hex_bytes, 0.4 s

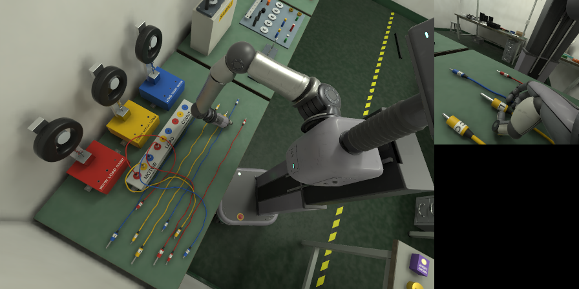R 185 891 481, 23 86 45, 89 0 -45, 14, tips 14 21 91, 14 58 91, 5 37 62, -8 34 55. Base. Camera 891, 16 92 36, 99 -17 0

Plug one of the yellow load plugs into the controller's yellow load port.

800800800800800800DD58098237FF8047D97FF800800800800800800800800800
